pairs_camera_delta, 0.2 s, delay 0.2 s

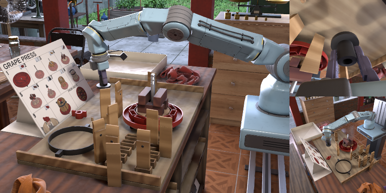R -160 -64 1426, 13 89 43, -44 -34 83, 31. Base. Camera 621, 0 -93 -37

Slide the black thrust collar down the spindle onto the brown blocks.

position x=+50 y=-52 z=-58 rotation rx=+0.0 ry=+0.0 rz=-0.1 grip=-31 | base forward=+0 left=+0 turn_left=+0.0
